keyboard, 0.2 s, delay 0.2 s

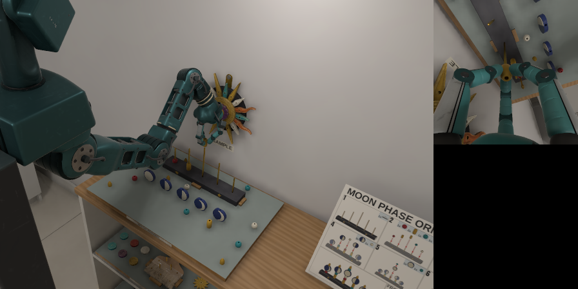R 18 737 1050, -3 100 0, -100 -3 -1, 12, tips 0 -14 152, 13 7 152, -12 7 151. Base. Camera 952, 5 58 81, 100 -8 0

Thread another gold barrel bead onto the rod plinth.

> f5 x12
